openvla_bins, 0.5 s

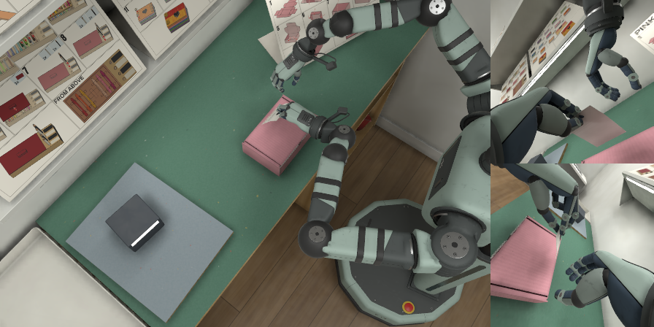R 128 -236 1350, 4 40 92, -89 43 -14, 28, tips 13 16 105, 17 58 106, 4 56 106, -10 58 102. L 111 -154 1294, -50 -15 85, 70 51 50, 0, tips 11 -33 103, 21 -40 105, 5 -43 105, -9 -36 46. Base. Camera 2119, -4 -40 -92

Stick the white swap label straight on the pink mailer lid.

128 128 128 128 128 128 27 128 134 128 128 121 128 128 121 128 128 121 128 128 128 128 128 128 128 0 129 128 128 127 129 127 128 128 128 128 128 128 128 128 128
